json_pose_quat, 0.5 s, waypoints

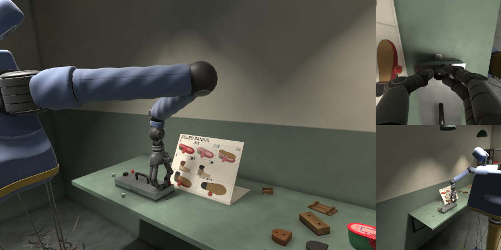R 606 -267 72, -1 0 -100, -98 19 0, 18, tips 0 -21 176, 15 20 178, -15 20 177. Base. Camera -291 -1168 620, 77 61 -20, 60 -79 -8
{"arm": {"position": [0.606, -0.267, 0.072], "rotation": [0.003, 0.637, -0.771, 0.000], "gripper": 0.018, "thumb": [0.000, -0.021, 0.176], "index": [0.015, 0.020, 0.178], "middle": [-0.015, 0.020, 0.177]}, "base": [0.000, 0.000, 0.000]}

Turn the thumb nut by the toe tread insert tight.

{"arm": {"position": [0.604, -0.267, 0.073], "rotation": [0.002, 0.418, -0.908, -0.001], "gripper": 0.003, "thumb": [0.000, -0.003, 0.169], "index": [0.015, 0.007, 0.173], "middle": [-0.015, 0.008, 0.173]}}
